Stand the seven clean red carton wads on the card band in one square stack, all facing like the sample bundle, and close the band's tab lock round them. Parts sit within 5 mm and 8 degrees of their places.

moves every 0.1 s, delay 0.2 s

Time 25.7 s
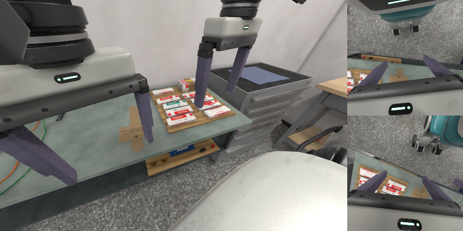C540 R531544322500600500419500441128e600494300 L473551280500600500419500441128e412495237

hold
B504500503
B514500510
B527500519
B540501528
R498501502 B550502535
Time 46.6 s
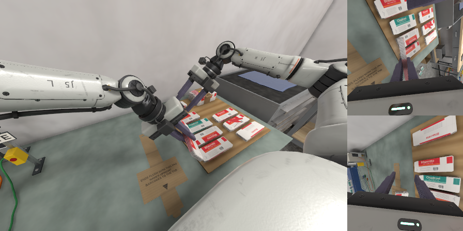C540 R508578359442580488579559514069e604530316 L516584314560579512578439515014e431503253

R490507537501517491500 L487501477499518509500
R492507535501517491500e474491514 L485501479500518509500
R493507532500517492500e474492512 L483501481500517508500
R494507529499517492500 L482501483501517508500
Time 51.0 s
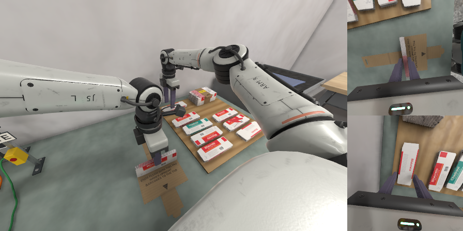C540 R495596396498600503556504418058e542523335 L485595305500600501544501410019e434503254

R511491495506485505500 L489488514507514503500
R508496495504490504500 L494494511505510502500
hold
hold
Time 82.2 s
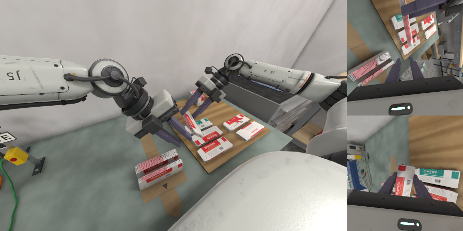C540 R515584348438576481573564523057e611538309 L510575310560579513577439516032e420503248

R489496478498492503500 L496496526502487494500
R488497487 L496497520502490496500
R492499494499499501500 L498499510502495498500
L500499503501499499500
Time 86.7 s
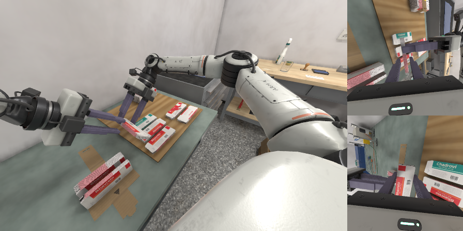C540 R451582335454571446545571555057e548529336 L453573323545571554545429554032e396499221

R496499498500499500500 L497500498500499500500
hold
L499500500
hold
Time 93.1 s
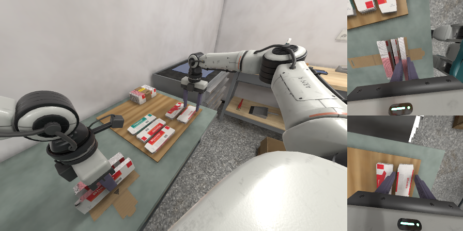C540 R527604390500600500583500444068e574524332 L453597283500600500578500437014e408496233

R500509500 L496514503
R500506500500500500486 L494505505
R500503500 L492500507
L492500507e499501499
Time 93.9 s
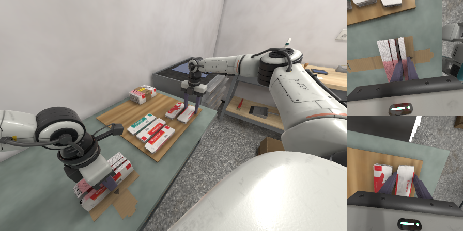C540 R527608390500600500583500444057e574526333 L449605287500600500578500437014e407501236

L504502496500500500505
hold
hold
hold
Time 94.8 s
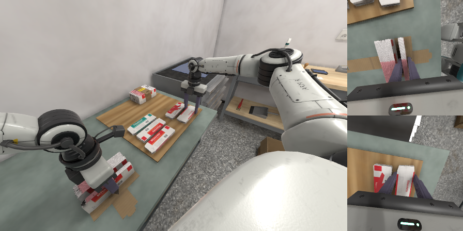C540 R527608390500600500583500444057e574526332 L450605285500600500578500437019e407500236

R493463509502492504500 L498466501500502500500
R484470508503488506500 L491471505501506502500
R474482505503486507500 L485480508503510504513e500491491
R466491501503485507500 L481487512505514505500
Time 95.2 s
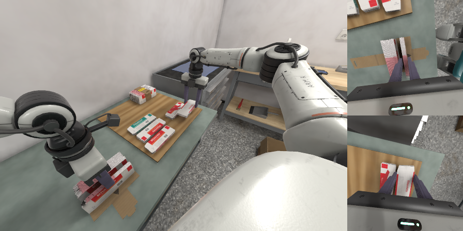C540 R526596392497600501586504450057e574523332 L450594286500600500577500436019e406496232

R463495496503485507500 L479491515506516506500
R462497493503485508500e493499502 L481492517507517505500
R461497491502484509500e492499502 L483492518507517505500
R462496489501484509500 L485493518507516505500
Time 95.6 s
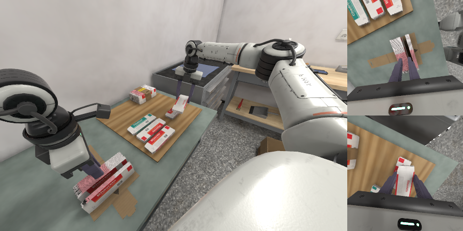C540 R512591393486599504594515470057e571522333 L442588291494599508563510423020e405494228

R463497486501485508500 L487493520507516504500
R463497484501485508500 L490492520508517503500
R463496482500485509500 L493492520508517503500
R464495480499485509500 L496492520508516502500
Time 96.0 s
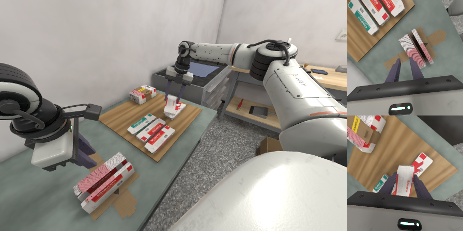C540 R493590387471596501596529497057e566523334 L435584300491597522537524410032e401496225

R466496478498485508500 L498492520508516502500
R467496476498484508500 L500492519509516501500
R469496475498484508500 L502492519509517501500e493505494
R471496473497485508500 L505493518508517500500
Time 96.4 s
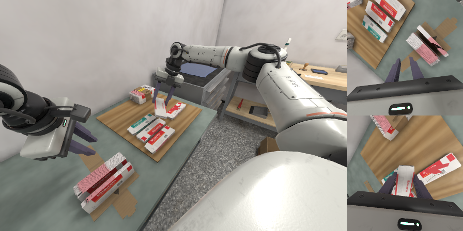C540 R479588379461592493591539515057e562525335 L433581308494594534516534407032e398498223

R472496471497485508500 L507494518508516500500
R474496470497485508500 L510496516509516499500
R476496469496485508500e489505501 L511496514509516498500
R479496468495485507500 L513495512508517498500
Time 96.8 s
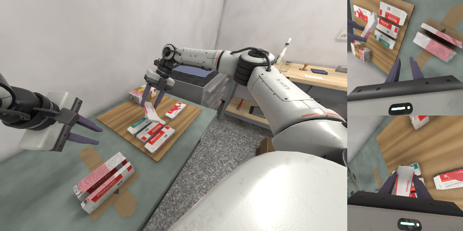C540 R466586368454586480579550534057e557528336 L435577316504589546492546412032e395501222

R481495468495485507500 L514495511508517498500
R483495467495484507500 L516495509508517497500
R486496466495485506500 L517496505508516496500
R488496465494486505500 L518496502508516496500
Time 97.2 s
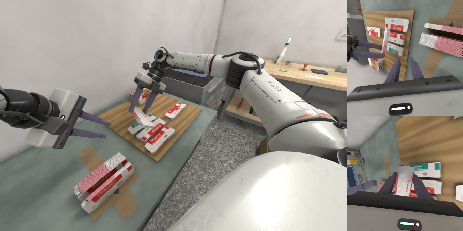C540 R456584354451579463563561547057e552531336 L441576321519582554472557423032e391508221

R490495466494487505500 L519495500507516496500
R492496474497492503500 L515496500505513496500
R492496483499497501500 L511497499504510497500
R495498492
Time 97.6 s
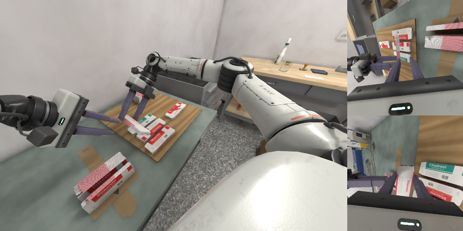C540 R450582337455571446545570555057e546534337 L450573323539573556458568440032e386519220

R498500497499500500500 L501500499
L501500500500500499500
R501500501
L500500500500500500500
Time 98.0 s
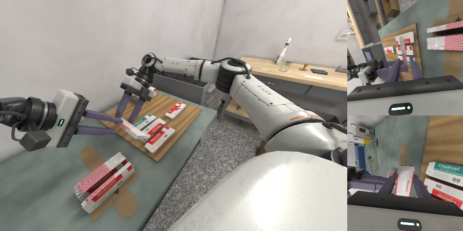C540 R449582334455571445544571555057e545534337 L451573322544571555455570445032e385521220

L500501501
L504506505
L508512509
L511518514e508503517
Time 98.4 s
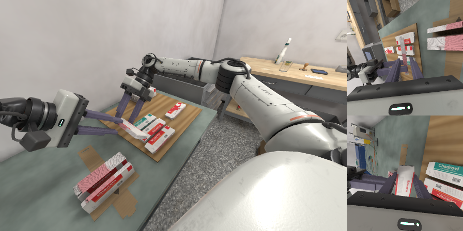C540 R449582334455570445544571555057e545534336 L452573323544571555455571445032e385521220

L512520516e510504520
L510517513
L507511508
L503506504
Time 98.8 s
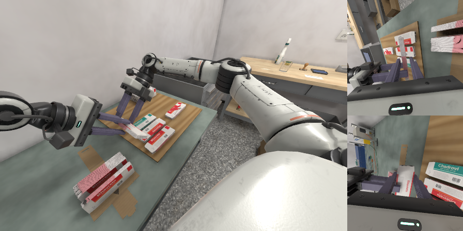C540 R449582334455570445544571555057e545534336 L456580328545571554455570445032e389523227

hold
hold
L500499499500500500479
hold
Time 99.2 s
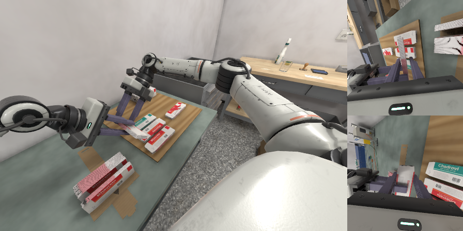C540 R449582334455570445544571555057e545534336 L458583330544571555455570445032e390524229

hold
hold
R500500500500500500511
hold
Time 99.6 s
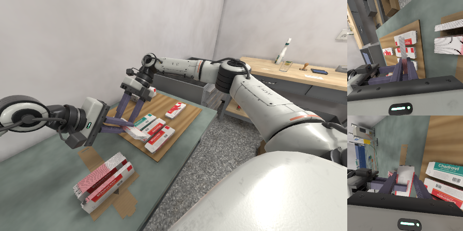C540 R449582334455570445544571555058e545534336 L458583330545571555455571445014e390524229

L500501500500500500496
hold
R501499501
R504493505
R507487511501501500500 L499499500
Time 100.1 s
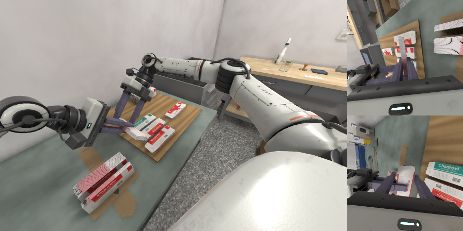C540 R449582334455570445544571555069e545534336 L458583330544571555455570445014e390524229

R507485516502505499500 L495499500498496501500
R504487519503509497500 L491499499497492502500
R499495516505513495500 L487498497495488504500
R495503512506516494496e509485499 L482498494493485504500
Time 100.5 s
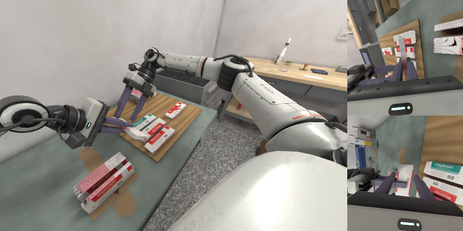C540 R451577338454571447547570554069e547532336 L457583330543572555456570443014e390523229

R496506510506517493500 L481498492492483504500
R499507509505517493500 L482499489492483504500
R502507508505517492500 L484499486492483504500
R505507508505517492500 L485498484492483503500
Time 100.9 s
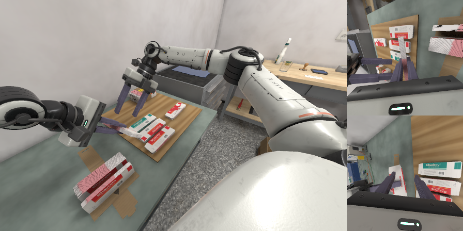C540 R450577344451579464564561547069e551526336 L450582328527579555466561429014e393513229

R507506506504517492500 L486498482492483502500
R509507505503517492500 L488499480491483501500e510481497
R512507503503518491500 L490500478491483501500
R515506501502518491500 L493500477491483501500
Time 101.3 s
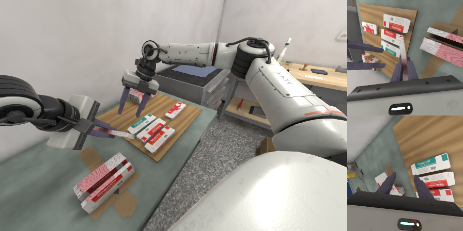C540 R452580348454587482581549532065e554521335 L443582321509586550484551415014e397504227

R516506499501517491500 L495502476491483500500
R518507497501517491500 L497504477492483499500
R519507494501517491500 L499506477492483498500
R520506491500517491500 L502506476491483498500
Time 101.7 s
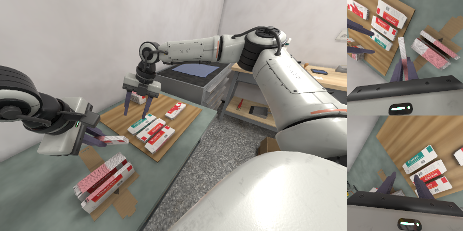C540 R459584348464593497593536507065e556513332 L439582310496593537510538408014e401496226

R521506488499517491500e498485494 L505506475491483498500
R521506486498517491500 L507506475492484497500
R521505483497517491500 L510505476492484497500
R521506481497518491500 L513505476492483496500e509494504
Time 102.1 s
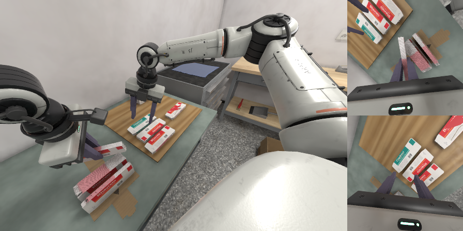C540 R467586344476597504596525485065e557509331 L440584301491596525532527409014e404494227

R521509479497518491500 L516506477493483496500e508494504
R518512477496517491500 L517506478493483495500e506497504
R513519477495515492500 L519505479493483494500
R509525481496514493500 L520505481494484494500
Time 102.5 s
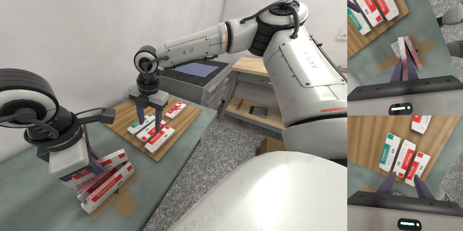C540 R476589336490599505590511459065e556504329 L446587290492599512556514418014e407492228

R504523488497509496500 L519504486495487495500
R501516495 L514503491496491496500
R500508499 L508501496498495498500
R500503500500500500500
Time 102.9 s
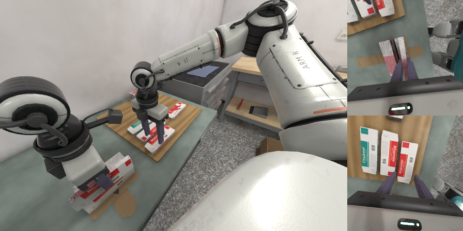C540 R480599328500600500581500441065e550506329 L455589281499600501575501434014e409492231

R500500500
hold
R500500500 L499501500
R500503500 L499506500
R500506500 L499513500
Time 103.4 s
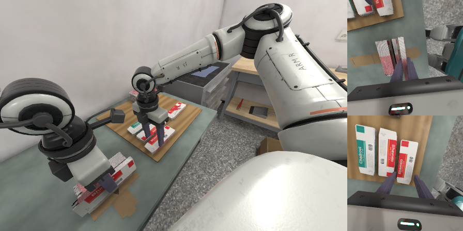C540 R480600328500600500581500441065e550506330 L456590281500600500577500437014e409492231

R500509499 L500521500
R500511499500501500500 L500527500501500500500
R500511500e499512505 L499527501
R500510500e501512505 L498523501
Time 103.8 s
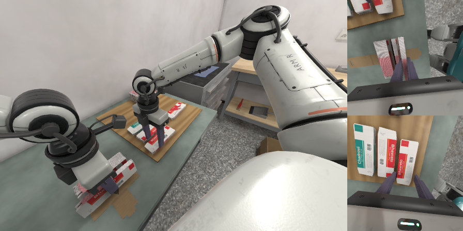C540 R480603328500600500581500441065e550507330 L456595281500600499577500437014e409494233

R500509501e500508503 L496514503
R500506500500500500490 L494505505
R500503500 L492500507
R500501500 L492500506
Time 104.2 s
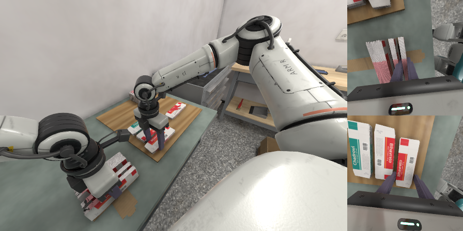C540 R480607328500600500580500440065e549511332 L454605282500600500577500437014e409498236

L493500505e500499500
L496500503
L501501500
R500500500500500500496 L505503496500500500510
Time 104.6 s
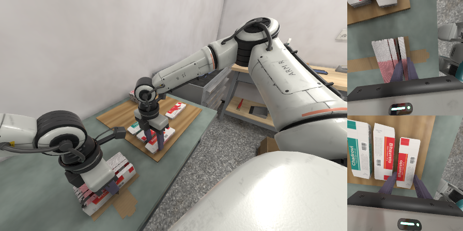C540 R480608328500600500580500440058e549511332 L451605284500600500577500437014e408499236

L505502496500500500505
hold
hold
hold
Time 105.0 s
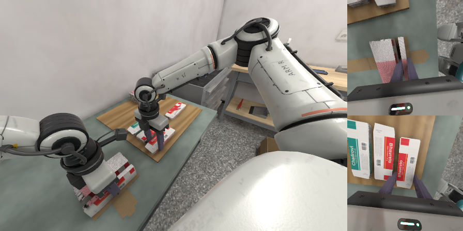C540 R480608328500600500580500440057e549511332 L453606283500600501577500437014e409499237

hold
R500498500 L500499500
R500490500 L500491500
R500481501500499501500 L500482500
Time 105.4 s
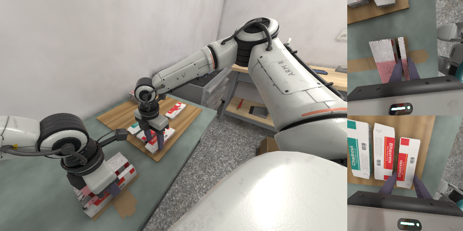C540 R480608328500600500580500440057e549512332 L453606283500600501577500437019e409498237

R498470505501496502500 L500471500
R496464511503492503500 L500466499499499500500
R493470516504488505500 L502471496498494498500
R491482519504485506500 L504480493497489495513
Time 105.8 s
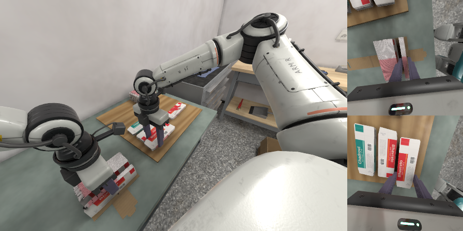C540 R480600329499600500582501443057e552509331 L453599283500600501577500437019e408496234

R488491519503484507500 L505487493496486494500
R487496517503485508500 L506491493495484493500
R486497515503485508500 L507493495496483492500
R486497512502484508500 L508493497497484492500e495500493
